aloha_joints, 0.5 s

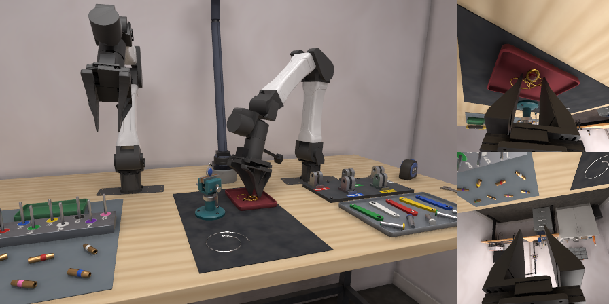R joints 2 -24 103 60 91 -4, 330 -299 1056, 65 0 -76, -8 99 -7, 39. L joints 62 -3 131 32 94 -2, 200 62 841, 22 -27 -94, 89 45 8, 34. Camera 984 -165 1132, -96 18 -21, 18 98 0
[1.091, -0.059, 2.290, 0.565, 1.643, -0.035, 0.45, 0.033, -0.413, 1.803, 1.045, 1.595, -0.078, 0.52]

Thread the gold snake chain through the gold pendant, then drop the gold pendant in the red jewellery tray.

[1.090, -0.205, 2.159, 0.755, 1.637, -0.035, 0.58, 0.033, -0.413, 1.803, 1.045, 1.595, -0.078, 0.52]
